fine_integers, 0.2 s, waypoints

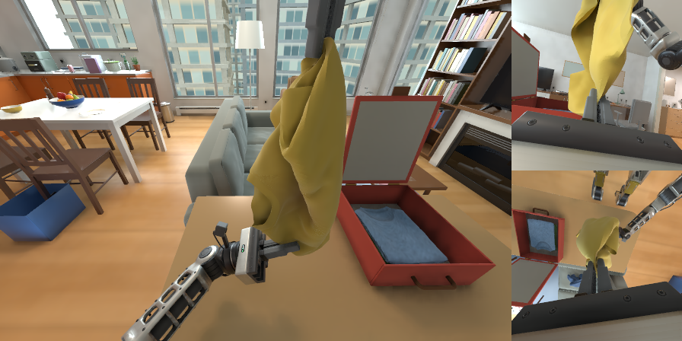R 395 -76 541, 0 0 -100, -42 91 0, 5. L 362 -77 197, -6 -89 46, -100 6 -3, 3. Base. Head 0 34. Camera 129 0 543, 83 0 -56, 0 -100 0
39537,-7586,54096,-6714,30650,46,511,36225,-7733,19662,8054,-8926,13593,259,0,0,0,11,5992

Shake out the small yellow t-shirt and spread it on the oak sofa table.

39448,-8896,53303,-6347,30727,43,226,36351,-5872,21601,9164,-9861,13173,2,-24,2,0,11,6005
